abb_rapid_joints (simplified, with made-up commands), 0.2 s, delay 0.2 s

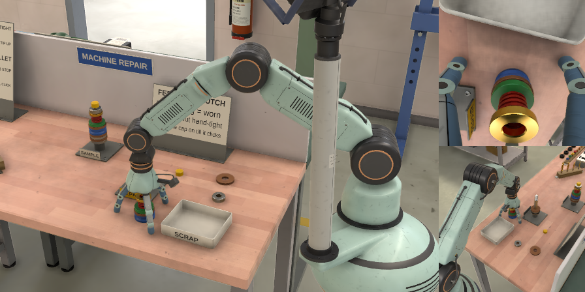R joints -49 49 81 -5 47 -55, 384 450 16, 0 1 -100, -29 96 1, 142, tips 0 -81 147, 71 41 146, -71 41 147. Torso joints 308. Base. Camera -838 962 1000, 73 -46 -50, -52 -85 1
MoveAbsJ [-48.5,48.7,80.6,-5.3,46.7,-54.9], v10, fine, tool0;
g_MoveTo 142.1;
Set_thumb [0.0,-80.5,146.9];
Set_index [71.4,41.0,146.4];
Set_middle [-70.6,41.0,147.0];
Set_torso [307.5];
Set_base [0.0,0.0,0.0];

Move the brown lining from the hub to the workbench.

MoveAbsJ [-48.6,46.7,80.6,-5.2,48.7,-55.0], v100, fine, tool0;
g_MoveTo 121.8;
Set_thumb [0.0,-67.0,146.7];
Set_index [60.6,35.1,146.3];
Set_middle [-59.4,34.3,146.9];
Set_base [0.1,0.0,0.0];
